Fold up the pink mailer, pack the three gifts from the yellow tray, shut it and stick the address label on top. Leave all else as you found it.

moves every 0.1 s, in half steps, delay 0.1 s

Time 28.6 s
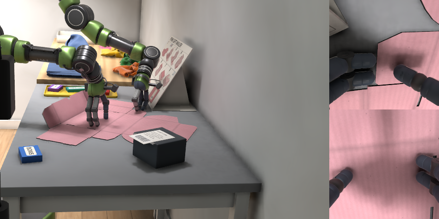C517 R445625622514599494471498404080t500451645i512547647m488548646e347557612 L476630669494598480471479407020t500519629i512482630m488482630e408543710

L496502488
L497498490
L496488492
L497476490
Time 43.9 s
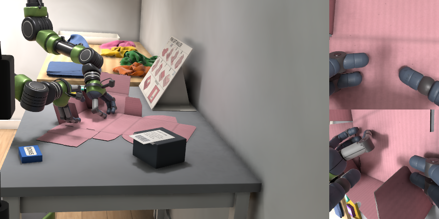C517 R428615616538563568482576438061t500461645i512539647m488540646e335559607 L450629641548587493470509405036t500525625i512475630m488468627e363559713

R491498555t500502500i500499499m500497499
R482500546i500498499
R483500532t500503499i500498499m500497499
R485498518t500504499i500498499m500497499
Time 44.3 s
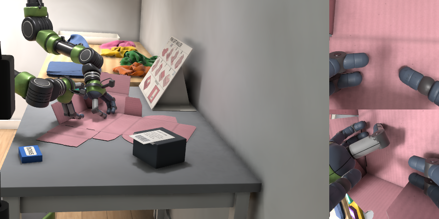C517 R426614625538564567482576438058t500463645i512538646m488538645e330559610 L450629641548587493470509405036t500525625i512475630m488469627e363559713

R495468504i500497499m500496499
R506430492t500504498i500497499
R521412471492498504500t500504498i500497499m500497499
R533422450483496510500t500504498i500497499m500497499
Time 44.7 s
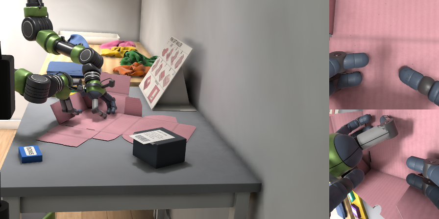C517 R425608625538564567482576438050t500468643i512534644m488534644e327560611 L450629641548587493470509405036t500525625i512475630m488469627e363559713

R541454431474496516500t500503498i500497498m500497498
R544484421466496520500t500503498i500497498m500497498
R544506416463494521500t500503498i500497498m500497498
R544516416462494522500t500491495i500505494m500505494
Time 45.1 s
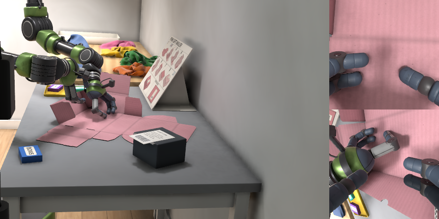C517 R431600614530576558478564427042t500472641i512531642m488530642e336559607 L450629641548587493470509405036t500525625i512475630m488469627e363559713

R544518416461494521500t500498489i500499488m500498489
R544520416459494523500t500500490i500497490m500497491
R546524417459494523500t500506494i500493494m500493495
R548530419459494523500t500508498i500493498m500493498
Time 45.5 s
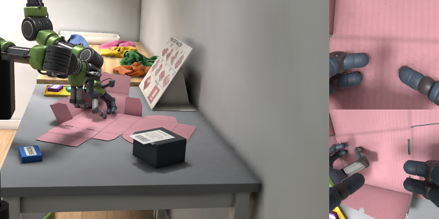C517 R438604600518590540474544414041t500470631i512528632m488528632e349555600 L450629641548587493470509405036t500525625i512475630m488469627e363559713

R550548422465496519500t500506499
R551570431472496515500t500506500i500495500m500494500
R548594446483498510500t500505500i500495500m500495500
R546606459t500505498i500496499m500497499
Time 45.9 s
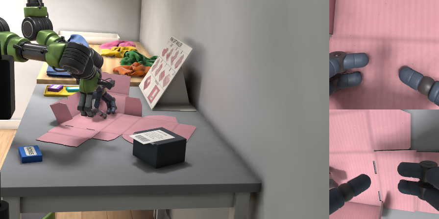C517 R446613587507597523473524407026t500478630i512522631m488521631e363549594 L450629641548587493470509405036t500525625i512475630m488469627e363559713

R534588475494500501500t500501500i500499500m500499500
Rt500504498i500497499m500497499
R507522497t500500501i500499500m500499500
Rt500503499i500498499m500498499
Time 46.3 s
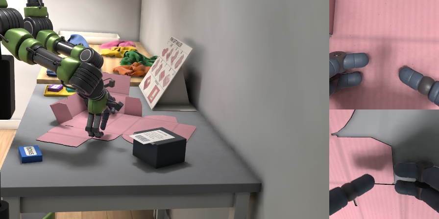C517 R451626582506598520473521406019t500482628i512519630m488518630e371543589 L450629641548587493470509405036t500525625i512475630m488468627e363559713

Rt500499501i500500501m500500501
hold
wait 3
R499502502
hold
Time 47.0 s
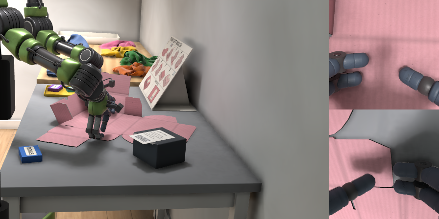C517 R451626582506598520473521406020t500481629i512518631m488518631e371543590 L450629641548587493470509405036t500525625i512475630m488468627e363559713

hold
hold
R503518502499498502500
R504532505
R506530512
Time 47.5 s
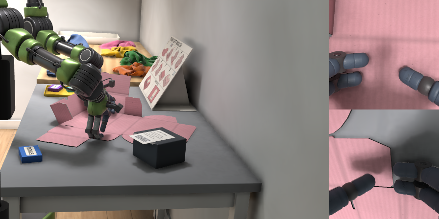C517 R451627582506598520473521406020t500481629i512518631m488518631e373542589 L450629641548587493470509405036t500525625i512475630m488468627e363559713

R509518519500498500500
R507508522
R505506521m500501500
R503504517i500499500m500499500
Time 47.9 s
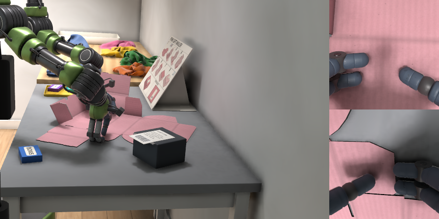C517 R452629584506598519474520405021t500481629i512520631m488520631e374541589 L450629641548587493470509405036t500525625i512475630m488468627e363559713

R502502514
R502492514i500496500m500496500
R502480514i500495499 Lt500502504i500499500
R505464518i500493499m500493499
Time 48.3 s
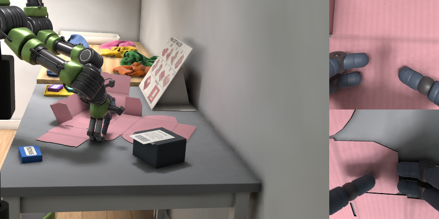C517 R452629585506598519474520405024t500481629i512523632m488523632e373542590 L450629641548587493470509405036t500524625i512475630m488468627e363559713

R505454523i500492497
R507448535i500490497m500490497
R509450546i500489496m500489496
R515454559i500488495
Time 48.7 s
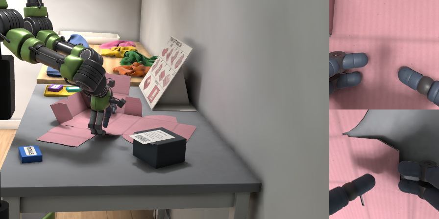C517 R453621587506598519474520405025t500481629i512523633m488523633e369545593 L450629641548587493470509405036t500524625i512474630m488468627e363559713

R516462570504500501500m500488496 Lm500504503
R520478580511500498500i500490497
R520494580521500495500i500495500
R519508577530502489500i500500502m500499502
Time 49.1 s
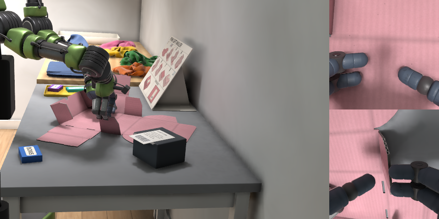C517 R455613597506597521475522406012t500481629i512511626m488511626e368547597 L450629641548587493470509405036t500524625i512474630m488468627e363559713

R518518571534502483500i500503504m500503504
R516528565536506477500i500505504m500506505 Lt500501503i500501500
R515536555534508473500i500506503m500506504
R512542542531510473500i500506501m500506503
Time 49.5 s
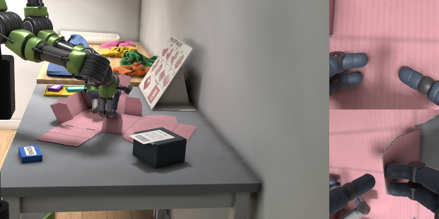C517 R458616609516591539476542412014t500481629i512513630m488513629e367547598 L450629641548587493470509405036t500525625i512474630m488468627e363559713

R509546533529508476500m500505502
R505544523524508480500m500505501
R506532516519506484500m500504501
R504490508506504495500
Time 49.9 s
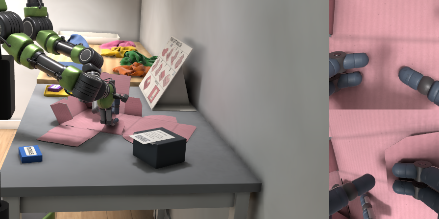C517 R460623615530580552479558421019t500481629i512518630m488518631e369546597 L450629641548587493470509405036t500524625i512475630m488468627e363559713

R502444504495500504500 Lt500502503i500499500
R497410498486496512500m500502501
R485392482481494516500
R466406461478494517500m500499499
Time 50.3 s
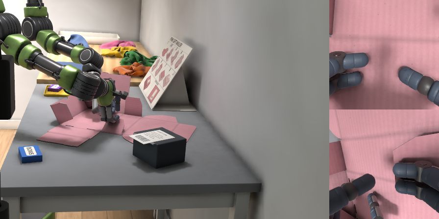C517 R460614615528582550478556420020t500481629i512518630m488520632e363550600 L450629641548587493470509405036t500524625i512474630m488468627e363559713

R441444431478494517500
R421484410480496515500m500498499 Lt500501503
R411508398481498513500 Li500501500
R409516397481498513500
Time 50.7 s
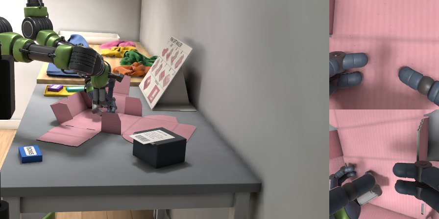C517 R450605604519590540476543413020t500481629i512518630m488519631e355553599 L450629641548587493470509405036t500524625i512474630m488468627e363559713

R407516396481498513500
R409514397481496513500
R407516396481496513500
R412524399482496512500 Lt500502503i500499500
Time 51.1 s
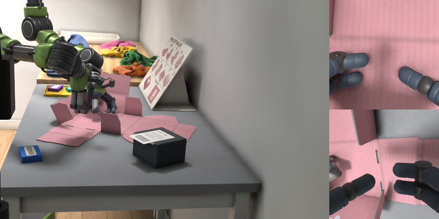C517 R434607586513595530474532409020t500481629i512518630m488518631e348555597 L450629641548587493470509405036t500524625i512475630m488468627e363559713

R417542402484498513500
R431568417486498510500
R454598441490498508500
R478602465
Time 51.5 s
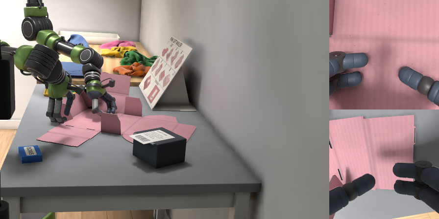C517 R420615570507597522474523406020t500481629i512518630m488518631e346555594 L450629641548587493470509405036t500524625i512474630m488468627e363559713

R493574485 Lt500501503
Li500501500
Lm500504503
hold
